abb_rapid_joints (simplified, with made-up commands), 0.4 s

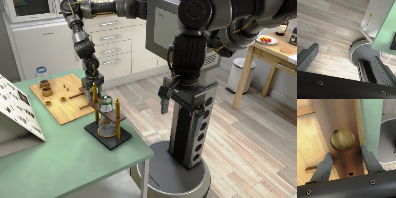R joints 87 38 -124 120 -59 -18 -107, 394 -275 35, -1 0 -100, -100 -6 1, 57. L joints -31 136 32 105 -70 34 137, 472 430 379, 0 0 -100, 0 -100 0, 110. Torso joints 766. Base. Camera 881 794 820, -52 -64 -57, -79 61 5
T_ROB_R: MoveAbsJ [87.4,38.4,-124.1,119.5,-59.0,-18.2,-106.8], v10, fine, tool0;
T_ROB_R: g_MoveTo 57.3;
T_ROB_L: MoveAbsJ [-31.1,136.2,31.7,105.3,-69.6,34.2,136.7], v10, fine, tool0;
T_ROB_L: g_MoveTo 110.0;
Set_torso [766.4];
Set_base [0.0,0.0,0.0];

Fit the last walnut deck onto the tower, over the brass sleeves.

T_ROB_R: MoveAbsJ [88.6,38.5,-123.8,120.8,-60.0,-17.5,-105.3], v20, fine, tool0;
T_ROB_R: g_MoveTo 47.5;
T_ROB_L: MoveAbsJ [-31.1,136.1,31.6,105.4,-69.6,34.2,136.7], v10, fine, tool0;
